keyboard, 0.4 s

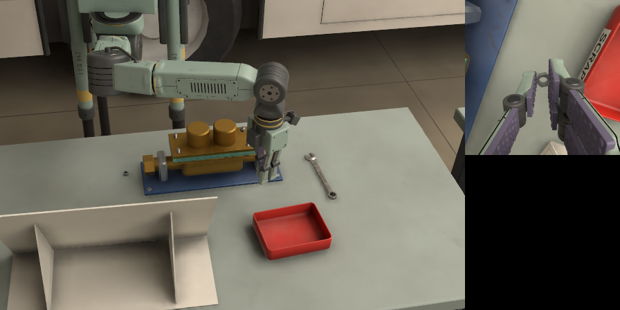R 104 1036 1161, 0 100 0, 59 0 -81, 12. Base. Camera 1130, 2 65 76, 100 -3 0

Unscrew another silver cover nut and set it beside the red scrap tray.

> d2 f56 s2 e29 x8
